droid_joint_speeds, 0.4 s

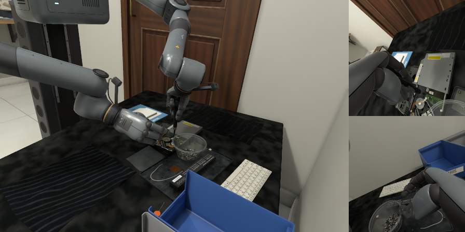R joints 36 50 -73 102 151 32 -16, 542 -29 637, 30 81 -50, 94 -34 1, 8, tips 16 29 123, 25 64 125, 6 44 75, -13 40 67. L joints 63 27 -84 72 90 -104 -161, 490 129 620, -8 -2 -100, 78 -62 -4, 7, tips 16 -34 123, 24 -57 124, 6 -59 124, -14 -43 56. Torso joints 526. Base. Camera 883 -468 960, -50 74 -44, 81 59 7

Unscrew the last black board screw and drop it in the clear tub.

[0.00, 0.00, 0.00, 0.00, 0.00, 0.00, 0.00, 0.92, 0.000, 0.000, 0.000, 0.000, 0.000, 0.000, 0.000, 0.000, 0.000, 0.000, 0.000, 0.000, 0.00, 0.02, 0.01, 0.03, 0.01, -0.01, 0.02, 1.00, 0.000, 0.000, 0.000, 0.000, 0.000, 0.000, 0.000, 0.000, 0.000, 0.000, 0.000, 0.000, 0.000, 0.000, 0.000, 0.000]
